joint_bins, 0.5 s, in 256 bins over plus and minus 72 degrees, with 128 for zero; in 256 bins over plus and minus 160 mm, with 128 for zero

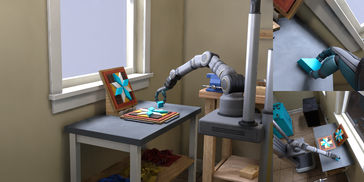R joints 44 60 21 62 -5 26 -23, 612 -290 35, 1 0 -100, 98 -21 1, 41, tips 13 12 105, 17 67 106, 3 66 105. Torso joints 514. Base. Camera -437 1891 527, 49 -86 -17, -87 -49 1

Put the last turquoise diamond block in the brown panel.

128 128 128 128 128 128 128 66 128 130 128 128 123 128 128 126 127 128 128 128 128
